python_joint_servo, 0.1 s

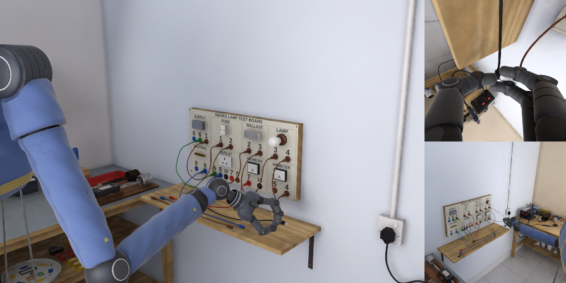R joints -3 22 16 99 39 -57 -18, 653 -809 908, 41 -73 -55, 66 -18 73, 0, tips 0 -8 159, 15 17 163, -15 1 158. Torso joints 887. Base. Camera -832 -1059 1577, 92 31 -24, 32 -95 -1
arm.servo_j([-0.058, 0.379, 0.273, 1.735, 0.689, -0.991, -0.320])
arm.gripper.move(0.000)
arm.move_thumb(0.000, -0.008, 0.159)
arm.move_index(0.015, 0.017, 0.163)
arm.move_middle(-0.015, 0.001, 0.158)
torso.move(0.887)
base.move(0.000, 0.000, 0.000)

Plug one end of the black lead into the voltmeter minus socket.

arm.servo_j([-0.043, 0.415, 0.348, 1.695, 0.572, -1.063, -0.319])
arm.move_thumb(0.000, 0.005, 0.150)
arm.move_index(0.015, 0.000, 0.153)
arm.move_middle(-0.015, -0.006, 0.153)
